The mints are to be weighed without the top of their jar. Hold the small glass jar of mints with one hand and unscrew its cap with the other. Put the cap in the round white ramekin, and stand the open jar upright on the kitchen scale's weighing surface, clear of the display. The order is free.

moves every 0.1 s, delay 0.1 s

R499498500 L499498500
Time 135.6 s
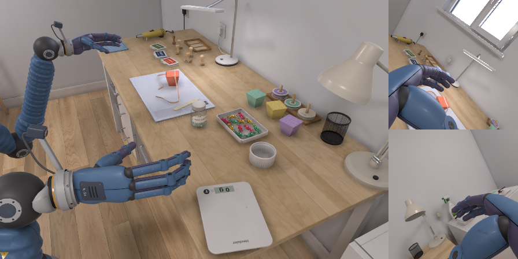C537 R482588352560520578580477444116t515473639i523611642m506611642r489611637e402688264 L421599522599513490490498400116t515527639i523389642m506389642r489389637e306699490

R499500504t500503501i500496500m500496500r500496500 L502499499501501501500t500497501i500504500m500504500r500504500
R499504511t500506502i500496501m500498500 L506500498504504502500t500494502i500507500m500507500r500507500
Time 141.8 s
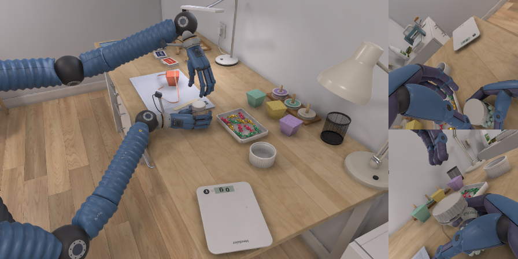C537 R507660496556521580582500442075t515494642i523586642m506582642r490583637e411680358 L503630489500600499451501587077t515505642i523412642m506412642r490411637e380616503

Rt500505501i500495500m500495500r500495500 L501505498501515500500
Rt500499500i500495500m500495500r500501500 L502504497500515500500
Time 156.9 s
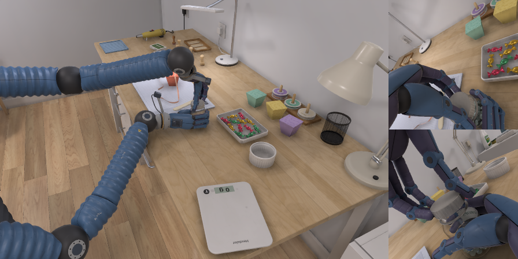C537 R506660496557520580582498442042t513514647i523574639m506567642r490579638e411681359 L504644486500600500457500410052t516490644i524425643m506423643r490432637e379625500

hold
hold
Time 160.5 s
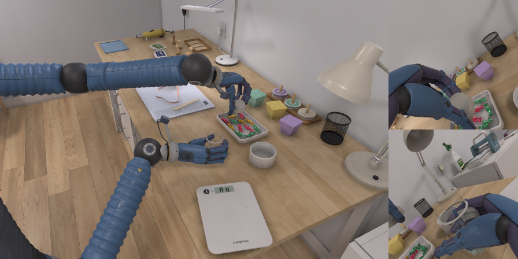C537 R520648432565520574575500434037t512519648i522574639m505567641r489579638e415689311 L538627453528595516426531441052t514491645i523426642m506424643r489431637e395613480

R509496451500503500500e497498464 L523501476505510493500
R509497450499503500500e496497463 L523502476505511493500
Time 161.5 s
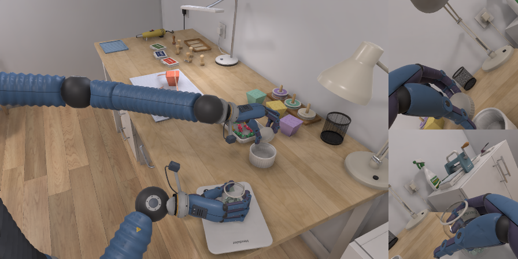C537 R530650381571521568569500428038t512518648i522574639m505567641r489579638e409686271 L559643433550585516419553475052t515492644i523426642m506424643r489432638e398620468

R499508500e496503501
R498506501e498502502 L498500501i498516496m499512496r500502499
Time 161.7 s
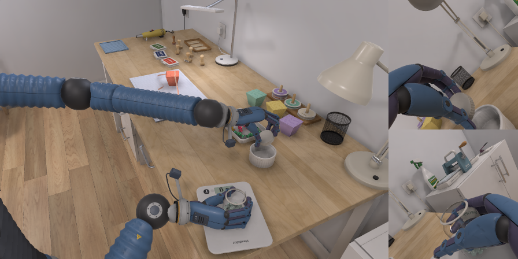C537 R530653379571520568569500428038t512518648i522574639m505567641r489579638e408686269 L559645433551585516419553475052t515492644i523426642m506424643r489430638e398622468

hold
hold
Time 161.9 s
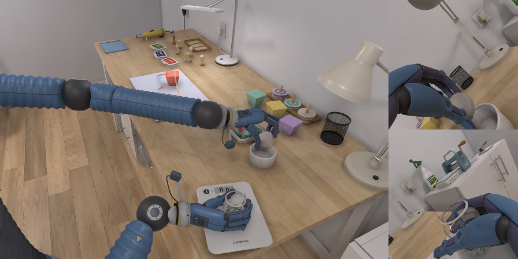C537 R530655379571520568569500428038t512518648i522574639m505567641r489579638e407686269 L559646433551585516419553475052t515492644i523426642m506424643r489430638e398622468

L499498500
R499498501
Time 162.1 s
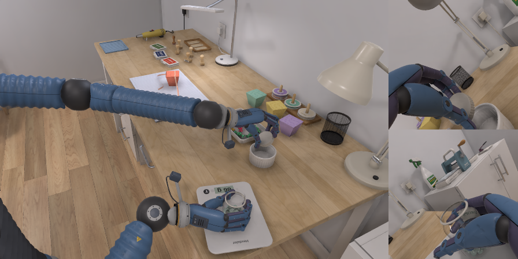C537 R530655379571520567569500428038t512518648i522574639m505567641r489579638e407687269 L559646433551585516419553475052t516492644i523426642m505424643r489431638e398622468

hold
R499498500
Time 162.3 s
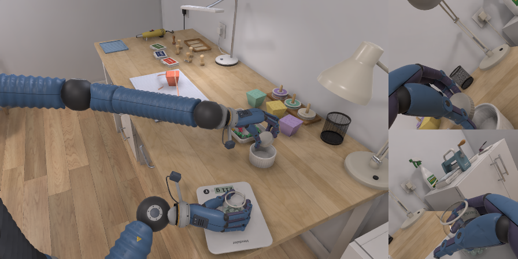C537 R530655379571520568569500428038t512518648i522574639m505567641r489579638e407687269 L559646433551585516419553475052t516492644i523426642m505424643r489431638e398622468

L498498502t500474501m501512496
hold
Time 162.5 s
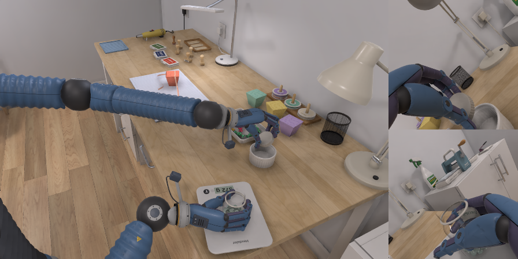C537 R530655379571521568569500428038t512518648i522574639m505567641r489579638e407687269 L559646433551585516419553475052t516492644i523426642m505424643r489431638e398622468

Rt503543493i498475494m500486495r501491498 L499497502
R499498501 L499497501
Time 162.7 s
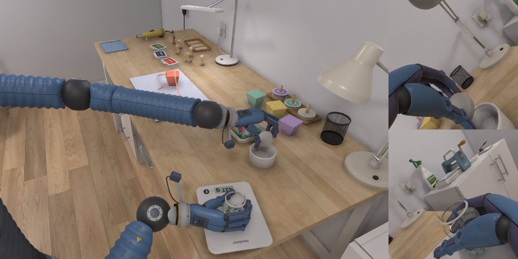C537 R530655379571521568569500428038t512518648i522574639m505567641r489579638e407687269 L559646433551585516419553475052t515492644i523426642m506424643r489431638e398622468

hold
hold
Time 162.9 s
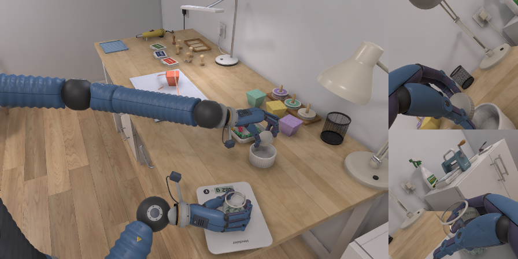C537 R530655379571521568569500428041t512515647i522574639m505567641r489579638e407687269 L559646434551585516419553475052t515492644i523426642m506424643r489431638e398622468

Rt502526499i499486498m500492498r500495499 L499502500
Rt500503500i500498500m500499500r500499500 L499506499
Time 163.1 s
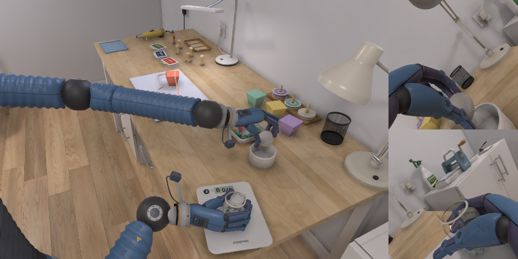C537 R530655379571521568569500428042t512514647i522574639m505567641r489579638e407687269 L559646434551585516419553475052t515492644i523426642m506424643r489431638e398622468

Rt500501501i500500501m500499500r500501500 L498509499
R499498500t499500500i500499500m500500499 L498509500
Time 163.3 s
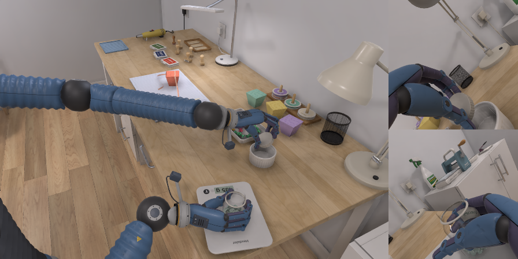C537 R530655379571521568569500428045t512512646i522576639m505569642r489580638e407687269 L559648433551585516419553475052t515492644i523426642m506424643r489431638e398623467

Rt500501498i500499499r500501500 L499510500
R500497500t500500498i500500499m500501500r500501500 L499511500
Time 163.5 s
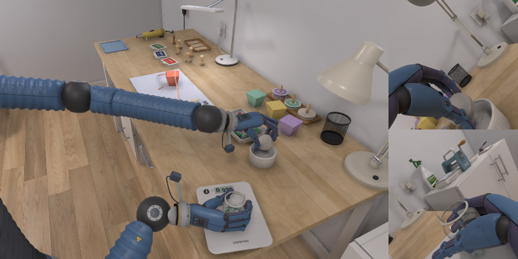C537 R530655379571521568569500428047t512511647i522577640m505569642r489580638e407687269 L559650433551585516419553475052t515492644i523426642m506424643r489431638e398624467

Rt500497499i500503500m500504500r500504500 L498511500
R499496500t501482498i500512502m500512500r500512499 L498509500
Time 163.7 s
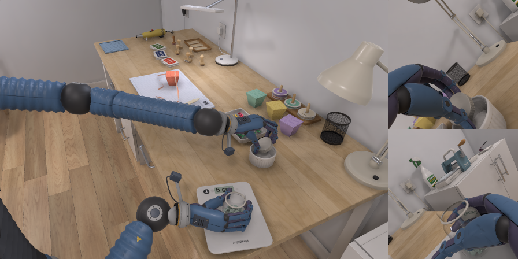C537 R530655379571521568569500428053t512507645i522578639m505571641r489581638e407687269 L559653433551585516419553475052t515492644i523426642m506424643r489431638e397626466

Rt503472496i501520503m500521500r500518499 L499506500
R499496500t504472495i501521502m501522500r500515500 L499504501
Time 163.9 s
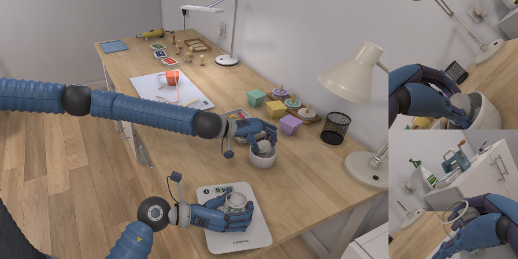C537 R530655379571521568569500428061t512503645i522582640m505575641r489586638e407687269 L559656433551585516419553475052t515492644i523426642m506424643r489431638e397627466

Rt502483496i501512501m501518500r500510500 L499503501
Ri500504500m500511500 L498503500
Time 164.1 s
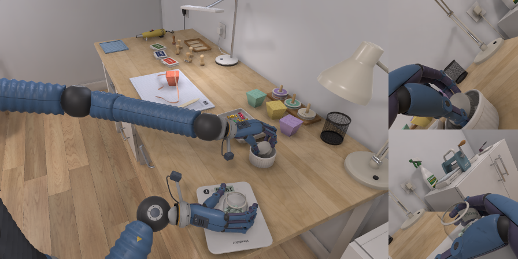C537 R530654379571521568569500428098t515482642i523598642m506591642r489599637e407686269 L559657433551585516419553475052t515492644i523426642m506424643r489431638e397628465

L498503500e503496496
R499498500i500499500 L499502500e503493497
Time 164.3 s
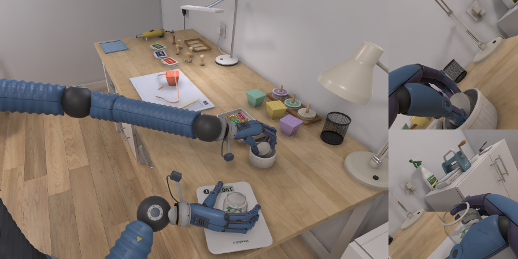C537 R530654379571521567569500428112t515475640i523603642m506600642r489603637e407686269 L559658433551585516419553475052t515492644i523426642m506424643r489431638e397628465

Rt500501500 L499499501
hold
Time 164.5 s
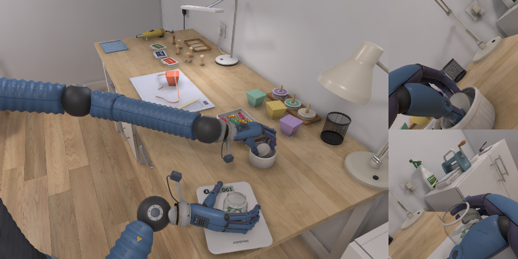C537 R530654379571521567569500428113t515475639i523602642m506602642r489603637e407686269 L559659433551584516419554475052t515492644i523426642m506424643r489431638e397627466

Rt500502501
Rt500502501
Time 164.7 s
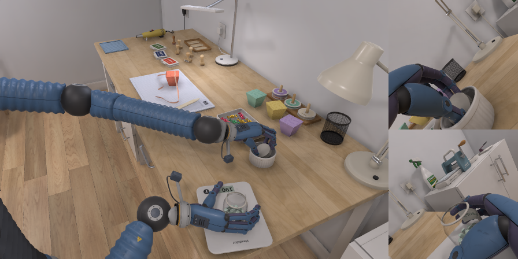C537 R530654379571521567569500428111t515476640i523602642m506602642r489603637e407686269 L559659433551585516419553475052t515492644i523426642m506424643r489431638e397627466

Rt500503501
Rt500503501
